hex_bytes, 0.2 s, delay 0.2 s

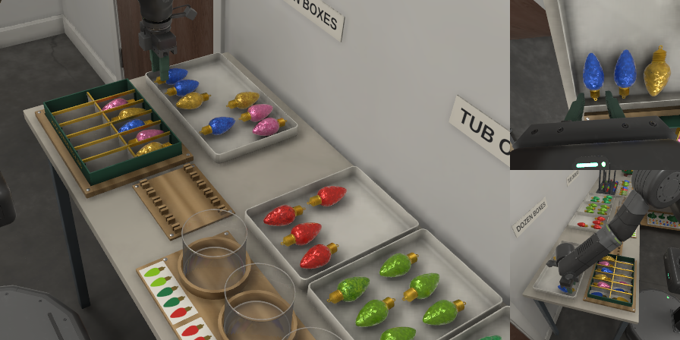R -202 912 1417, 0 100 0, 53 0 -85, 38. Base. Camera 1722, 3 66 75, 100 -4 0

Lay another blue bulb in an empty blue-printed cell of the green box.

8017FD83F800800800A69800800800
